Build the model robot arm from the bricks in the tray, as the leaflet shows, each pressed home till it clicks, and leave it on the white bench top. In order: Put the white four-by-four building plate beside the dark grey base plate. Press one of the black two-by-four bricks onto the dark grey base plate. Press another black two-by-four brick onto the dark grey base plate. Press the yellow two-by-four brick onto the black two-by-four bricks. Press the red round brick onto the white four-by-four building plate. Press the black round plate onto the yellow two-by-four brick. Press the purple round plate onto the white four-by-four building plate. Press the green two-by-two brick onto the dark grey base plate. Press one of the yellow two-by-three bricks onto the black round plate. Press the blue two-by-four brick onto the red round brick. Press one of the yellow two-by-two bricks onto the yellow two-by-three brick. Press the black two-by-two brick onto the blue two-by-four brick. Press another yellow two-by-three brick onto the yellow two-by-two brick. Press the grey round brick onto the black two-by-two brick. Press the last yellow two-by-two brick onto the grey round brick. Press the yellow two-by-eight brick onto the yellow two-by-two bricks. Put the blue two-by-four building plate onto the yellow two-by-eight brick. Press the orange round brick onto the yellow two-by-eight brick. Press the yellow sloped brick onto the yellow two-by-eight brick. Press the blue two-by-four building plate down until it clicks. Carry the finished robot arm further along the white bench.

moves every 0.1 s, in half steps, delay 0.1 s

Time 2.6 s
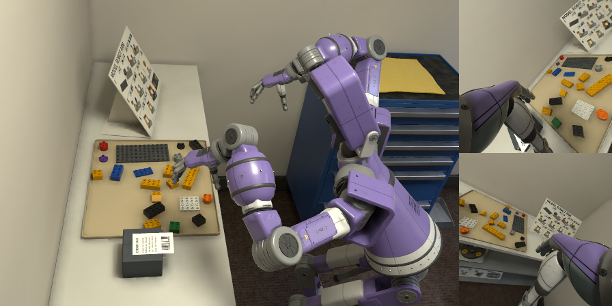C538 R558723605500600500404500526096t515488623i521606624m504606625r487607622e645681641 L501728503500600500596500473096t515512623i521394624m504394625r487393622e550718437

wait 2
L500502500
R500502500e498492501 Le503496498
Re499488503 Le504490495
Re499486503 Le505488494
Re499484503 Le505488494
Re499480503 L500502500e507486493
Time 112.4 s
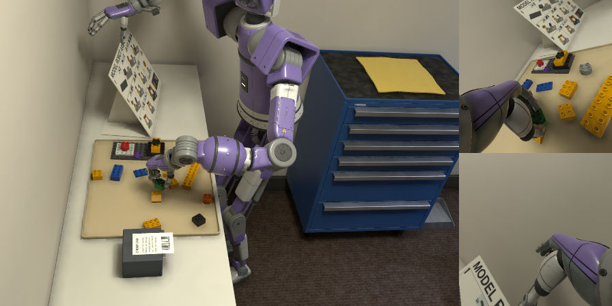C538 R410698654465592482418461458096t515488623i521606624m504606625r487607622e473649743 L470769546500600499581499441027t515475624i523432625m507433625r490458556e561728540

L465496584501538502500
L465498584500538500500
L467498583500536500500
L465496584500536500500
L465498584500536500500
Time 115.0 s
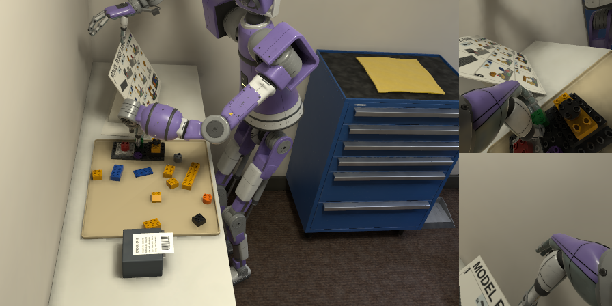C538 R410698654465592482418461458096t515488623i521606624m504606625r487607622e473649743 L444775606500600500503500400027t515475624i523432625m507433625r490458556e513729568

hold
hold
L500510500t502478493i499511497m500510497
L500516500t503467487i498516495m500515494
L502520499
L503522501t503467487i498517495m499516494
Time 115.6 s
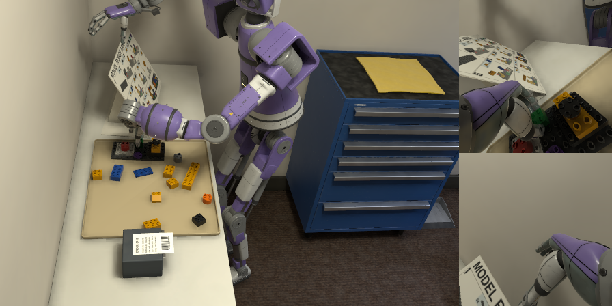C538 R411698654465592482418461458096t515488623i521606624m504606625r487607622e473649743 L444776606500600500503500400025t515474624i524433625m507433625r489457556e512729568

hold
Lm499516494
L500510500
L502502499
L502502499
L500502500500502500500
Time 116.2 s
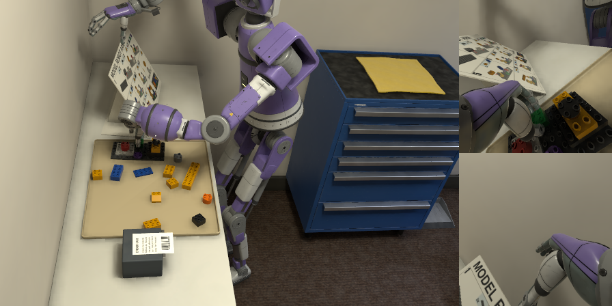C538 R410698654465592482418461458096t515488623i521606624m504606625r487607622e473649743 L444776606500600500503500400025t515474624i524433625m507434625r489457556e513729568

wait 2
Lt502474491i498512496m499512495
Lt501491498i499504499m500504499
Lt500501500i500499500m500499500
Lt500501500i500499500m500499500
Lt500502500i500498500m500498500
Lt500502500i500498500m500498500
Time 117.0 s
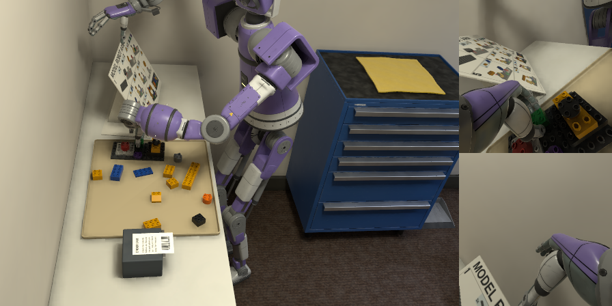C538 R410698654465592482418461458096t515488623i521606624m504606625r487607622e473649743 L444776606500600500503500400029t516476624i524432625m507432625r489457556e512729568

Lt500505500i500494500m500495500r500501501
Lm500495500r500501505
Lt500503500i500497500r501503507
Lr501502507
Lr501501505
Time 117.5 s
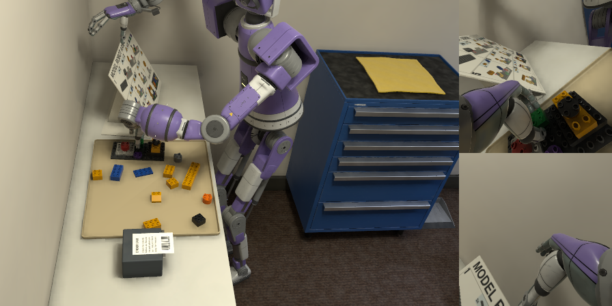C538 R410698654465592482418461458096t515488623i521606624m504606625r487607622e473649743 L444777606500600500503500400040t515481624i524426625m507426625r490459562e512729568

L500498500t500499500i499500500r500500503
hold
L500494500
L500488500
L500470500
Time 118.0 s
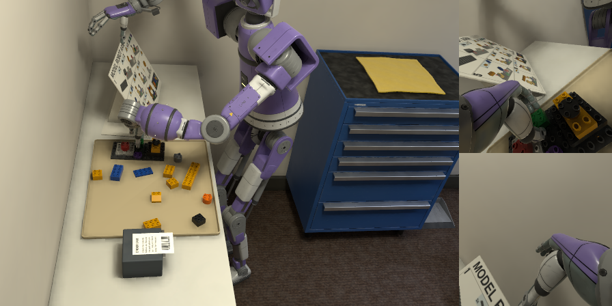C538 R410698654465592482418461458096t515488623i521606624m504606625r487607622e473649743 L444776606500600500502500400039t516480624i523426625m507426625r490460566e512729568

L502452499500498500500
L507440493500490500500
L515442483500482500500
L522464473500474500500
L526492468501466497500
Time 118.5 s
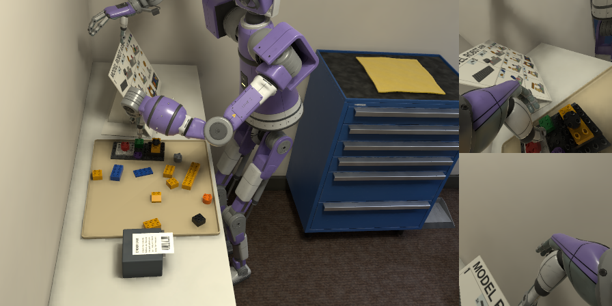C538 R410698654465592482418461458096t515488623i521606624m504606625r487607622e473649743 L446762604499600500512500401039t516480624i523426625m507426625r490460566e514728563

L528506466502464499500
L528508466500464500500
L528508466500464500500
L528506466500464500500
L526506468500466500500
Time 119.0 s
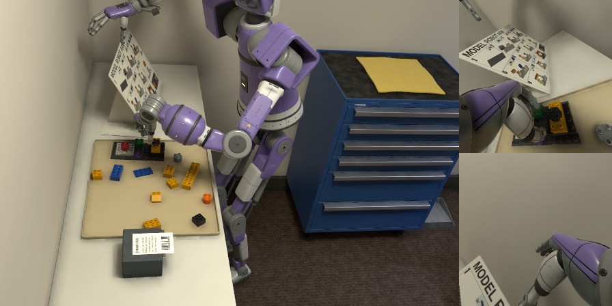C538 R410698654465592482418461458096t515488623i521606624m504606625r487607622e473649743 L454763594500600500545500411039t516480624i523426625m507426625r490460566e529733555

L528506466502464499500
L528506466502464499500
L526508468500466500500
L526508468500466500500
L527506465500464500500
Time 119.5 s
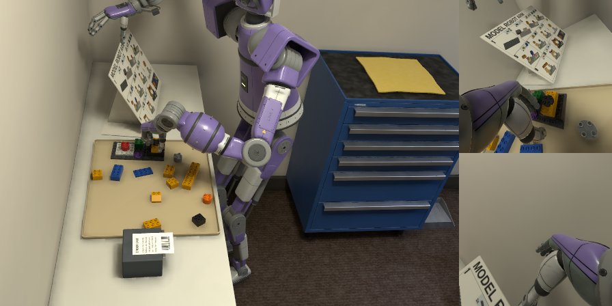C538 R410698654465592482418461458096t515488623i521606624m504606625r487607622e473649743 L462765585500600500573500431039t516480624i523426625m507426625r490460566e545736551

L527506465500464500500
L528506466500464500500
L528506466499464498500
L526506468500464500500
L526506468498466501500
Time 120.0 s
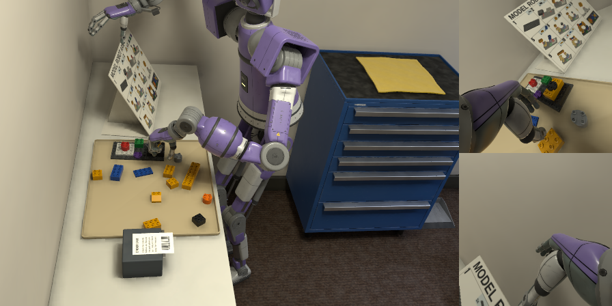C538 R410698654465592482418461458096t515488623i521606624m504606625r487607622e473649743 L470766576500600500592500461039t516480624i523426625m507426625r490460566e559737549

L527508469499468498500
L521510474500472500500
L515514480500478500500
L509516489499488498500
L504514495499494498500
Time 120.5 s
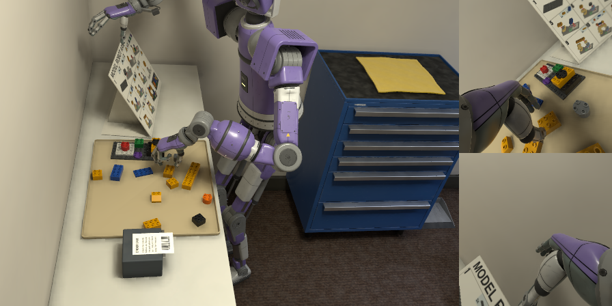C538 R410698654465592482418461458096t515488623i521606624m504606625r487607622e473649743 L475769569500600500599500486039t516480624i523426625m507426625r490460566e570738550

L502510499500498500500
hold
hold
hold
L498518501t499503500i500497500m500497500
L499534503500502500500
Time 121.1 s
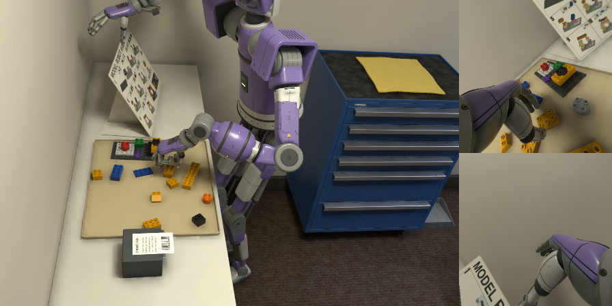C538 R410698654465592482418461458096t515488623i521606624m504606625r487607622e473649743 L476771568500600500599500487039t516480624i523426625m507426625r490460566e571739551

L501532502
L500522500
L500514500
L499506503
hold
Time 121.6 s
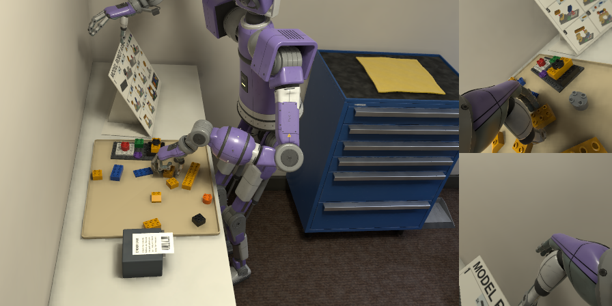C538 R410698654465592482418461458096t515488623i521606624m504606625r487607622e473649743 L476777569500600500599500486045t515483624i523423625m507423625r490460566e572740553

L500500500
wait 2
Lt500495500i500504500m499505500
hold
Li500504500m500505500
Lt500496500i500504500m500505500
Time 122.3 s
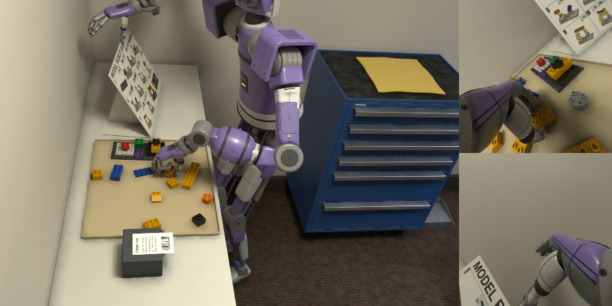C538 R410698654465592482418461458096t515488623i521606624m504606625r487607622e473649743 L476778569500600500599500486038t515480624i523426625m506427625r490460566e572740553

Li500504500m500505500
Lt500497500i500504500m500505500
Lt500497500i500504500m500505500
Lt500501500i500504500m500499500
Li500504500m500499500
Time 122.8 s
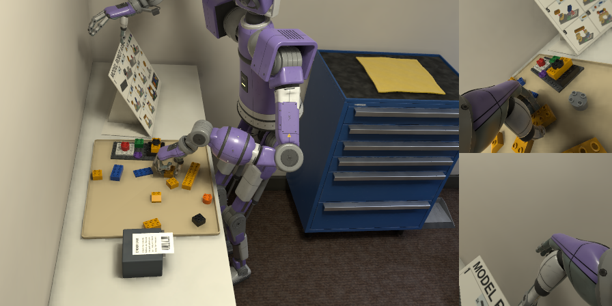C538 R410698654465592482418461458096t515488623i521606624m504606625r487607622e473649743 L476778569500600500599500486030t515476624i523431625m506432625r490460566e572740553

Lt500496499i500499500m500502499
Lt501489498i500501499m500506498r500500498
Lt502484497i499504499m500508498r500500497
Li499506499
Lt501487497m500508498r500500497
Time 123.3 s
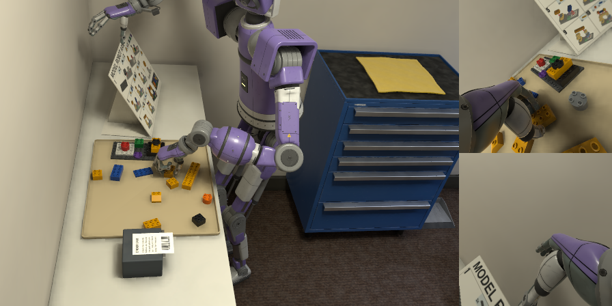C538 R410698654465592482418461458096t515488623i521606624m504606625r487607622e473649743 L476778569500600500599500486028t515475624i524432625m506433625r490460564e572740553

Li500507498r500500497
hold
Lt500487497m499508497r500499497
L499492503500504500500
L497476507500510500500
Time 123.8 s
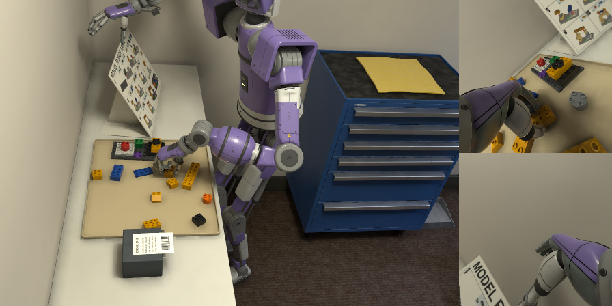C538 R410698654465592482418461458096t515488623i521606624m504606625r487607622e473649743 L476778569500600500599500486027t515475624i524433625m507433625r490459560e572740553

L493470512500518500500i499505499r500499498
L490474521500528500500
L488480525500534500500
L485482527500538500500r500499499
L487484528500538500500
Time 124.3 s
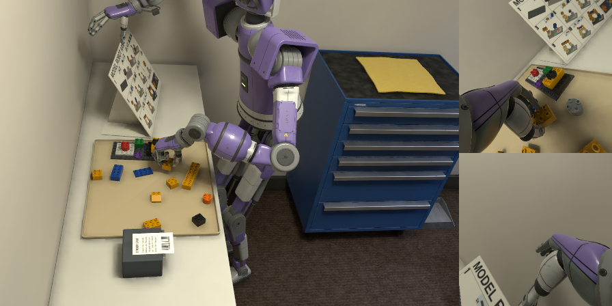C538 R410698654465592482418461458096t515488623i521606624m504606625r487607622e473649743 L473771573500600500594500466027t515475624i524432625m506433625r490458557e567737549

L487484528500536500500
L486482526502536499500
L486482526502538499500
L486482529500536500500
L487484528500536500500
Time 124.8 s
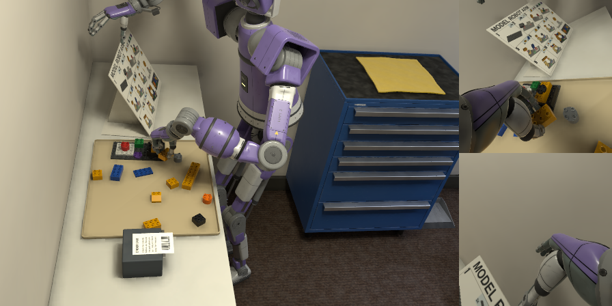C538 R410698654465592482418461458096t515488623i521606624m504606625r487607622e473649743 L470767581500600500576500435027t515475624i524432625m506433625r490457556e556735546

L487484528500538500500
L487484528500538500500
L486484529500536500500
L486488526502536499500
L486490526502538499500
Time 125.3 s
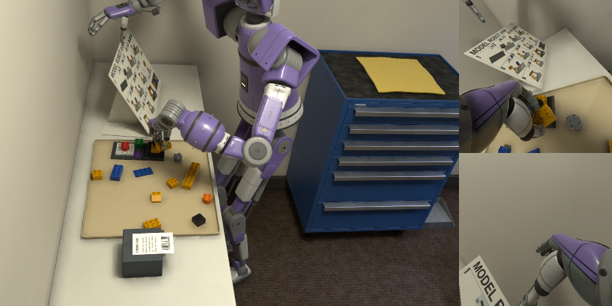C538 R410698654465592482418461458096t515488623i521606624m504606625r487607622e473649743 L466762588500600499549500413027t515475624i524432625m506433625r490457556e543732547

L486490526500536500500
L486492529500536500500
L487492528500536500500
L490496524500532500500
L491504518500524500500
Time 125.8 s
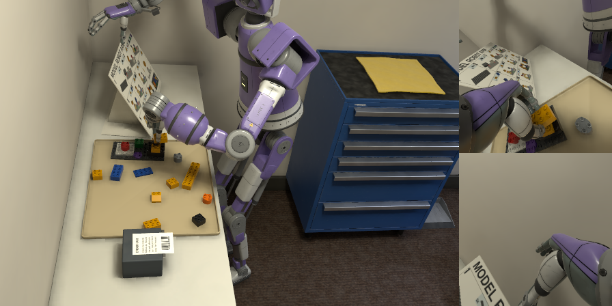C538 R410698654465592482418461458096t515488623i521606624m504606625r487607622e473649743 L462760596500600500515500401027t515475624i524432625m506433625r490457556e530730551

L493510512500514500500
L499514506500508500500
L499512503
L500508500
hold
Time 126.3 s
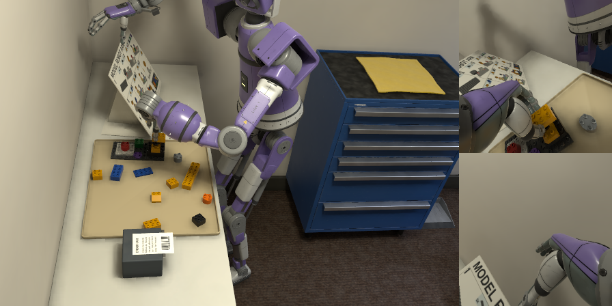C538 R410698654465592482418461458096t515488623i521606624m504606625r487607622e473649743 L461762599500600500501500400027t515475624i524432625m506433625r490457556e526729554

hold
hold
L498506501
L497512502
L498512501
hold
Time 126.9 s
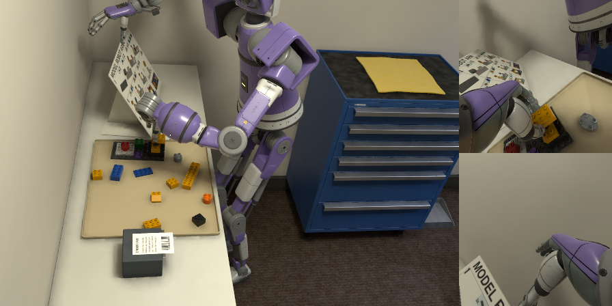C538 R410698654465592482418461458096t515488623i521606624m504606625r487607622e473649743 L461764599500600500502500400027t515475624i524432625m506433625r490457556e526730554

hold
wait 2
L500510500t501478493i499510497m500512495
L500516500t503467488i498516495m500517493
L500520500t503467487
L500520500t503466487i498516495m499517493
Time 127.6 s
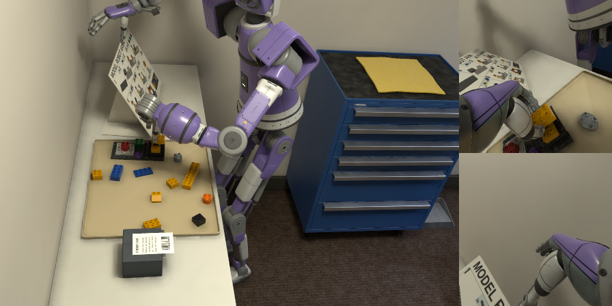C538 R411698654465592482418461458096t515488623i521606624m504606625r487607622e473649743 L460765599500600500502500400026t515474624i524433625m507434625r490457556e526730555

L500520500
L500518500t503466487
L500510500
L500502500
L500502500
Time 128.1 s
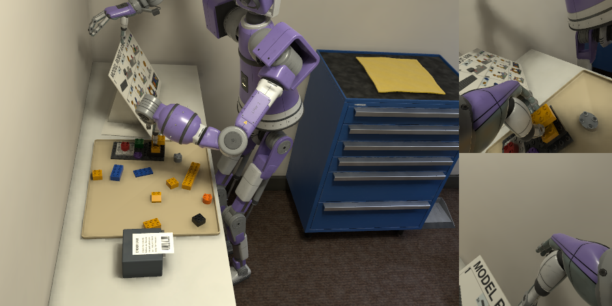C538 R411698654465592482418461458096t515488623i521606624m504606625r487607622e473649743 L461765599500600500502500400025t515474624i523434625m507434625r490457556e526730555

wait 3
Lt502474491i499512497m499513495
Lt501491498i500504499m500505499
L500502500t500501500i500499500m500499500
Lt500501500m500499500
Lt500501500i500498500m500498500
Lt500502500i500498500m500498500
Lt500506500i500494500m500494500r500501501
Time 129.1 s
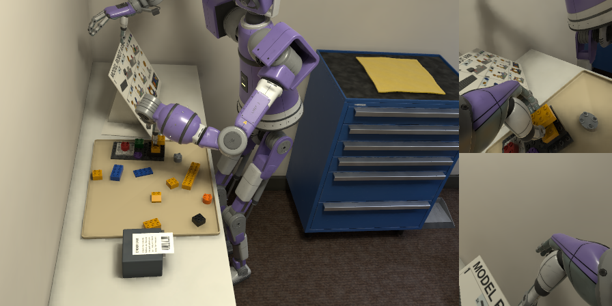C538 R410698654465592482418461458096t515488623i521606624m504606625r487607622e473649743 L461765599500600500502500400030t515477624i524432625m507432625r490457556e526730555

Li500493500m500494500r500501505
Lt500503500i500496500
Lr500501505
Lt500499500r500501505
hold
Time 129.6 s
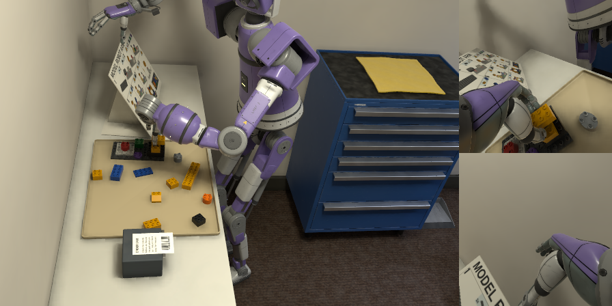C538 R410698654465592482418461458096t515488623i521606624m504606625r487607622e473649743 L461765599500600500502500400041t515482624i524425625m507426625r490458561e526730555

L500498500r500501503
L500494500
L499488498
L497478495500494500500
L492468488500486500500
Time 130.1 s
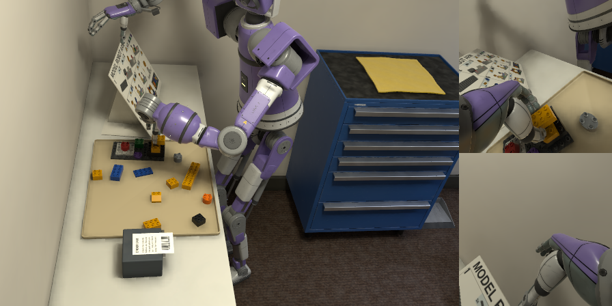C538 R410698654465592482418461458096t515488623i521606624m504606625r487607622e473649743 L460764599500600500502500400041t515481624i524425625m507426625r490460566e526730554

L485474481500476500500
L479488476500468500500
L475498471500464500500
L477504470500464500500
L478508471500464500500
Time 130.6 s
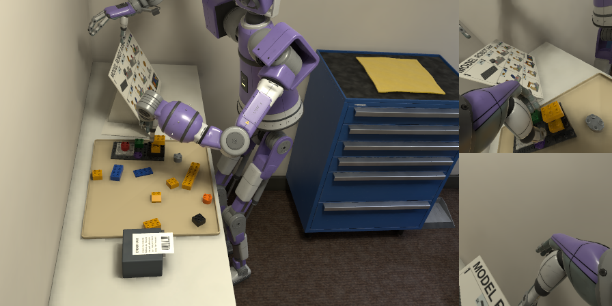C538 R410698654465592482418461458096t515488623i521606624m504606625r487607622e473649743 L456759594500600500525500403041t515481624i524425625m507426625r490460566e527729552

L476508472500464500500
L475508471500462500500
L475510471500462500500
L476510472500464500500
L476508472498466501500
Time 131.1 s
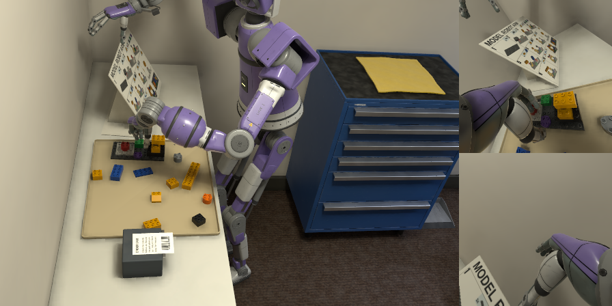C538 R410698654465592482418461458096t515488623i521606624m504606625r487607622e473649743 L449761585501600500558500418041t515481624i524425625m507426625r490460566e530730551

L476508472499464503500
L476510472501464502500
L478510471500464500500
L476508472498464501500
L476508472498464501500
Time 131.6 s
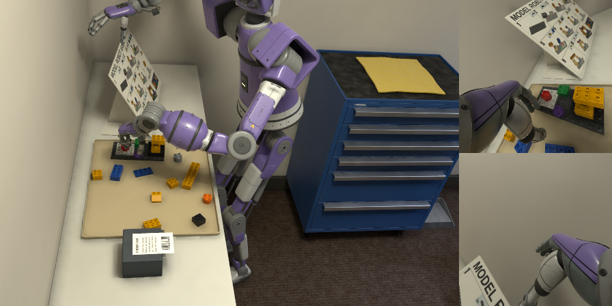C538 R410698654465592482418461458096t515488623i521606624m504606625r487607622e473649743 L443764578500600501582500443041t515481624i524425625m507426625r490460566e532731552

L476508472500464500500
L476508472500464500500
L476510472498464501500
L476510472498464501500
L476510472500466500500
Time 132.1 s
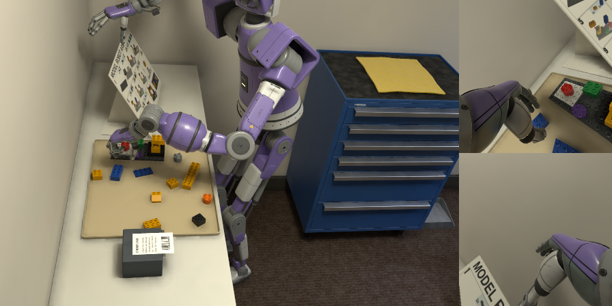C538 R410698654465592482418461458096t515488623i521606624m504606625r487607622e473649743 L436766570500600500597500474041t515481624i524425625m507426625r490460566e531733554

L483510478500474500500
L486514483498480501500
L492514491498486501500
L497514495
L499510498500498500500
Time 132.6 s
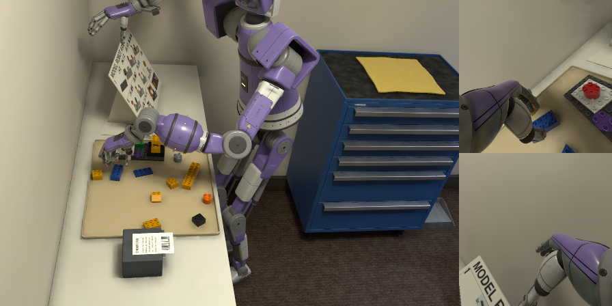C538 R410698654465592482418461458096t515488623i521606624m504606625r487607622e473649743 L432769564500600500600500497041t515481624i524425625m507426625r490460566e529734557

L500506500500498500500
hold
L500500500
hold
hold
L500518500500504500500
